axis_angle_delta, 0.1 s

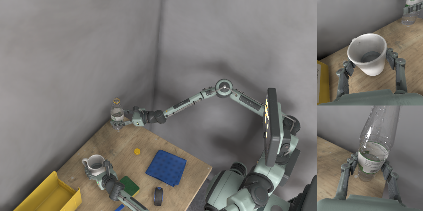R 838 128 68, 88 32 -34, 34 -94 -1, 60. L 745 400 47, 81 -37 -47, -41 -91 0, 77. Camera 139 961 1402, 32 -58 -75, -84 -55 7

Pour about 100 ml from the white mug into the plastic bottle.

right position: 0.0 -0.1 -0.1; rotation: -0.50 -0.41 -0.76 0.1; gripper: 5.7
left position: 0.0 0.0 0.0; rotation: -0.05 0.07 1.00 0.3; gripper: 6.8
